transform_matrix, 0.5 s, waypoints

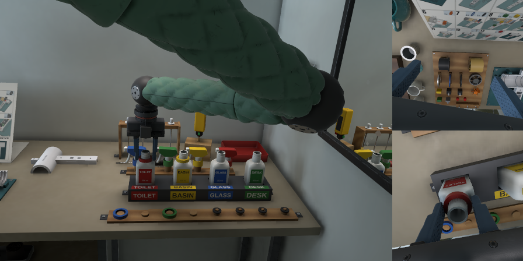R 669 -268 935, 0 0 -100, 19 -98 0, 42. L 716 569 1107, 0 0 -100, 0 -100 0, 110. Base. Camera -257 -467 1383, 93 5 -35, 8 -99 7
right matrix: 0.982 0.189 0.000 0.669 0.189 -0.982 0.000 -0.268 0.000 0.000 -1.000 0.935; gripper: 0.042
left matrix: 1.000 -0.001 -0.002 0.716 -0.001 -1.000 -0.002 0.569 -0.002 0.002 -1.000 1.107; gripper: 0.110
base: 0.000 0.000 0.000

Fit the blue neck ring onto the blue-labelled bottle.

right matrix: 0.982 0.189 0.000 0.669 0.189 -0.982 0.000 -0.267 0.000 0.000 -1.000 0.952; gripper: 0.054
left matrix: 1.000 -0.001 -0.003 0.716 -0.001 -1.000 -0.001 0.569 -0.003 0.001 -1.000 1.107
